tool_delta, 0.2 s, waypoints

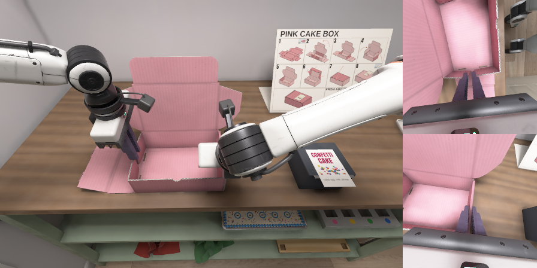R 56 417 308, -1 83 55, 100 0 2, 10. L -186 403 321, 0 99 12, 2 12 -99, 13. Base. Head 0 46. Camera 1341, 0 72 70, 100 0 0

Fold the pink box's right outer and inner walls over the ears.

R499500502500499500497 L500500501500500500501 B500500500
